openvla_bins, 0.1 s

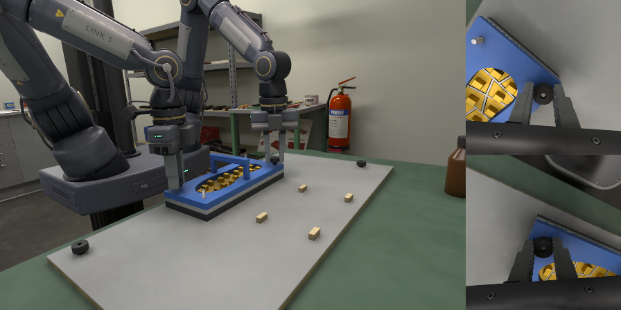R -117 54 595, 6 96 26, 17 -26 95, 22. L 107 6 728, 6 97 25, 100 -4 -6, 23. Base. Camera 266, -6 -97 -25

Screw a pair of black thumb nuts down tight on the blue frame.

128 128 127 130 157 136 1 128 128 129 130 157 136 0 128 128 128
